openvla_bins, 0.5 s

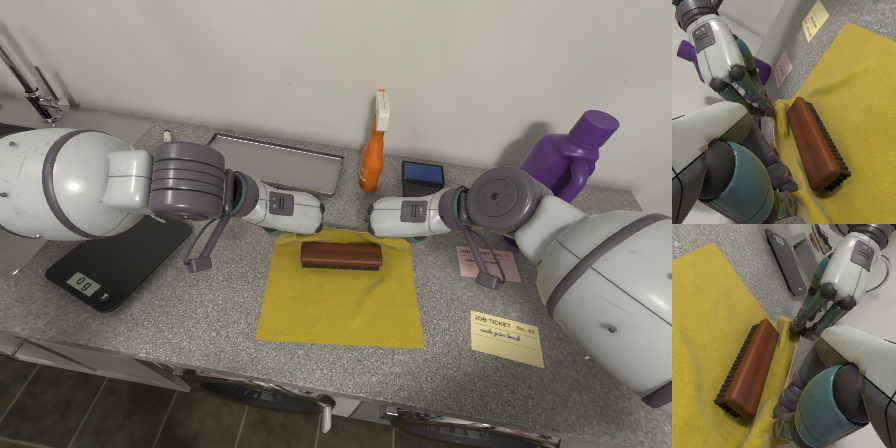R 99 15 608, -3 18 98, -99 -17 0, 0, tips 19 49 154, 25 66 155, 6 57 153. L -73 7 602, -4 18 98, -100 3 -4, 0, tips 20 -46 154, 29 -63 155, 6 -58 154. Base. Camera 1473, 7 -61 -79

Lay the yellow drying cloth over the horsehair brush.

125 159 122 199 132 130 0 128 128 128 128 128 128 128 128 128 126 158 123 199 134 129 0 128 128 128 128 128 128 128 128 128 128 128 128
